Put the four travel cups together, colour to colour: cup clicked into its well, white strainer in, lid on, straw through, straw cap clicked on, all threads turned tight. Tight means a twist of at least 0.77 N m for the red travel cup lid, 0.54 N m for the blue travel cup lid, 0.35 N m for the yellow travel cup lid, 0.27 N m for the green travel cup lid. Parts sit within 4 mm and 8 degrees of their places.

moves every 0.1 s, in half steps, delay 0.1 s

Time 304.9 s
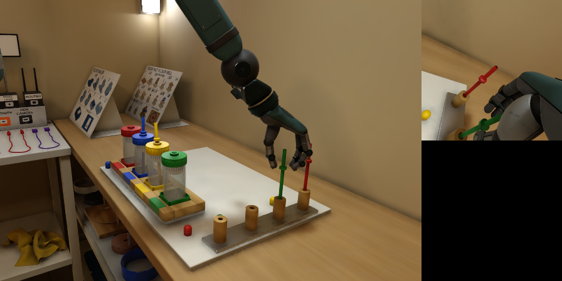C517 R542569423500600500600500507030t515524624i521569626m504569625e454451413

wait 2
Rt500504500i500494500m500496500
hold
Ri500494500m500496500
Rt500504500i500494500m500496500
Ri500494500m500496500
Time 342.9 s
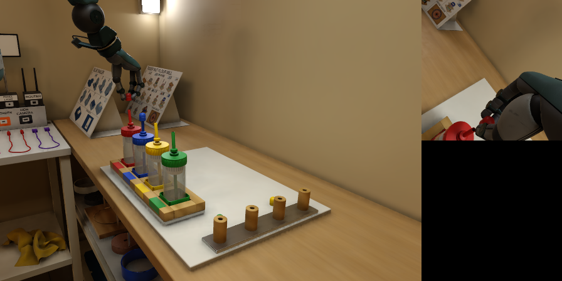C517 R439543489500600500565500576009t517534624i521557626m504557625e404407443

R502518499508516510500
R504528499508520512500t500516495m500495498
R504532499508518510500
R502530499504512507500
R502526499
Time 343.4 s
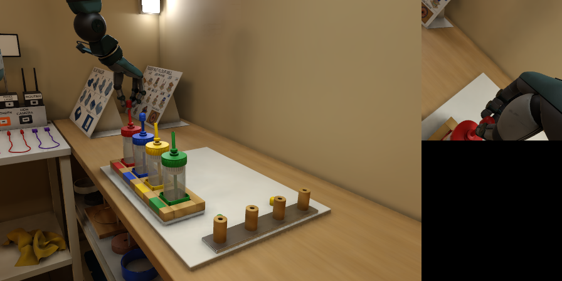C517 R439550490492599506575502566009t517534624i521557626m503557625e409412447

R504522499
R508520497
R506512498
R502506499500500500500
Rt499515495
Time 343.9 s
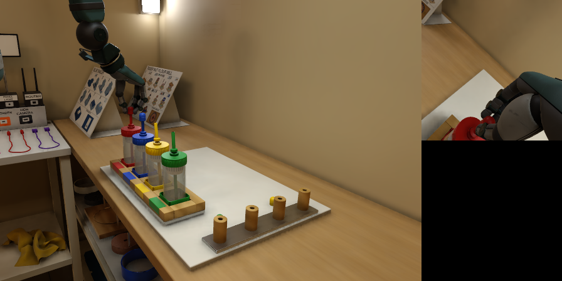C517 R440553490492600506576502565008t517534624i521557626m503557625e411415449

R499504498
Rt499512496i500491497m501496499
Rt500504499i500497499m500499500
Rt500499500i500501500m500501500
Rt500497500i499504500m500503500
Rt500495500i499505500m500505500
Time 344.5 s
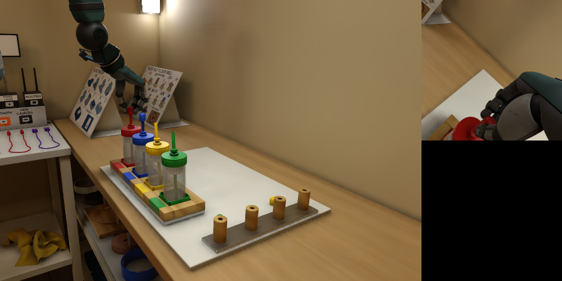C517 R440553489492600506576502565011t517532625i521558626m503558625e412415450

Rt499489500i500514500m500513500
Rt499492500i500511500m500511500
Rt499496500i500507500m501506500
Ri500501500
hold
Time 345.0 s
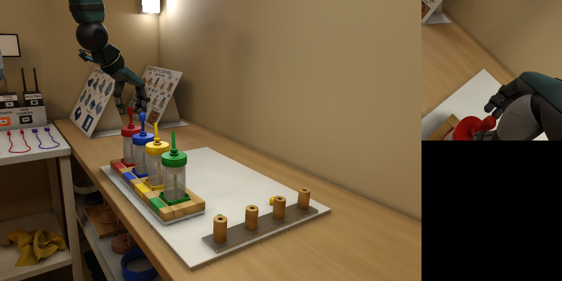C517 R440554489492600506576502565033t515523625i521571626m504570625e412415450

R500496500
R500478500
R504458499
R518434492498504501500
R537426483496508501500
